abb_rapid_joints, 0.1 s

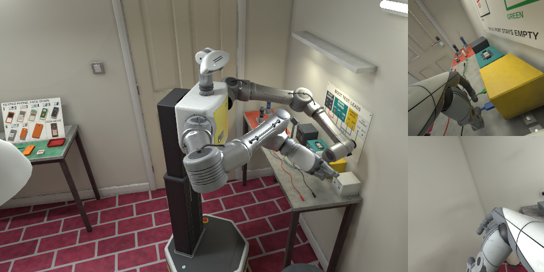R joints 89 87 -68 135 -137 84 -29, 602 -282 1269, 77 33 -55, 47 -87 13, 34, tips 13 15 127, 16 83 125, 6 47 81, -11 44 72. L joints 75 35 -94 62 -99 102 -10, 616 243 869, 4 9 -100, 58 -82 -5, 3, tips 18 -40 122, 21 -69 123, 7 -48 68, -11 -47 61. Torso joints 790. Base. Camera 486 -1120 1894, -32 78 -53, 94 35 -5
T_ROB_R: MoveAbsJ [89.3,87.0,-68.3,135.1,-137.5,84.1,-28.8], vmax, fine, tool0;
T_ROB_R: g_MoveTo 33.9;
T_ROB_R: Set_thumb [13.4,14.9,126.8];
T_ROB_R: Set_index [16.3,82.6,124.7];
T_ROB_R: Set_middle [6.5,47.4,80.8];
T_ROB_R: Set_ring [-10.9,43.7,71.8];
T_ROB_L: MoveAbsJ [74.9,34.7,-93.7,61.7,-98.6,101.9,-10.2], vmax, fine, tool0;
T_ROB_L: g_MoveTo 2.7;
T_ROB_L: Set_thumb [17.9,-39.6,121.6];
T_ROB_L: Set_index [20.7,-68.6,123.4];
T_ROB_L: Set_middle [6.8,-48.4,67.6];
T_ROB_L: Set_ring [-10.8,-46.6,60.5];
Set_torso [790.4];
Set_base [0.0,0.0,0.0];

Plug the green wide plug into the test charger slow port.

T_ROB_R: MoveAbsJ [86.9,83.0,-72.6,131.6,-136.8,84.4,-34.3], vmax, fine, tool0;
T_ROB_R: g_MoveTo 21.2;
T_ROB_R: Set_thumb [15.4,24.5,122.4];
T_ROB_R: Set_index [17.4,72.6,123.9];
T_ROB_R: Set_middle [6.6,47.0,81.4];
T_ROB_R: Set_ring [-10.7,43.8,72.4];
T_ROB_L: MoveAbsJ [79.3,37.8,-96.5,72.0,-92.7,103.0,-3.3], vmax, fine, tool0;
T_ROB_L: g_MoveTo 14.5;
T_ROB_L: Set_thumb [15.9,-29.8,121.6];
T_ROB_L: Set_index [18.1,-74.8,123.5];
T_ROB_L: Set_middle [6.8,-47.4,73.6];
T_ROB_L: Set_ring [-10.8,-45.1,66.1];
Set_base [-0.2,0.0,0.0];
